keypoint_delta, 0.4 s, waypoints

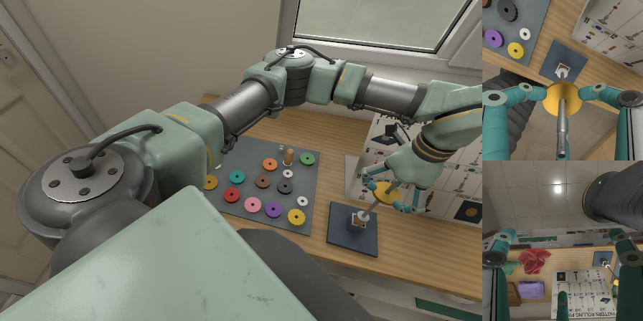R 534 230 -132, 0 100 0, -67 0 74, 142, tips 0 -82 147, 71 41 147, -71 41 147. L 334 470 266, 0 100 0, 77 0 64, 50, tips 0 33 135, 29 -17 135, -29 -16 135. Base. Head 48 52. Camera 694, 0 79 61, 100 0 0

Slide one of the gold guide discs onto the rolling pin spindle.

R500500500500500499500500499 L499521500505500502498501497t500502502i501499502m499499502 B500500500
